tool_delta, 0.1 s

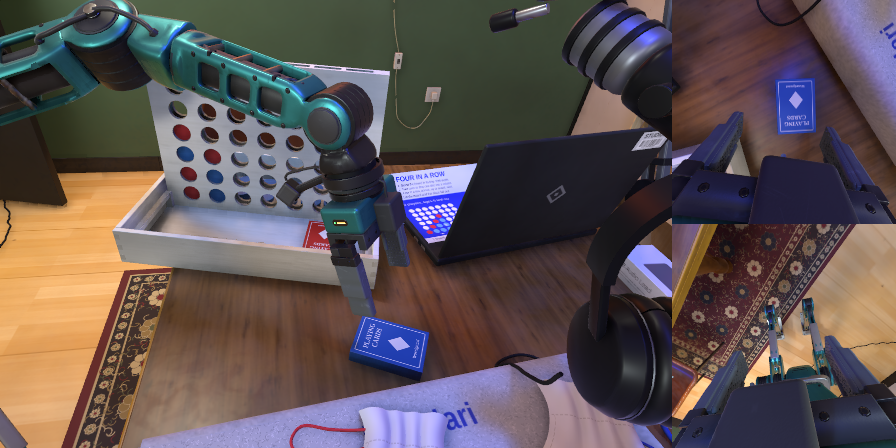R -417 248 111, 0 100 0, -58 0 -81, 94. L 79 358 386, 32 93 -18, -50 0 -86, 94. Camera 454, 4 58 81, 100 -6 0

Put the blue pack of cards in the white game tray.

R500500500 L511512531508513482500
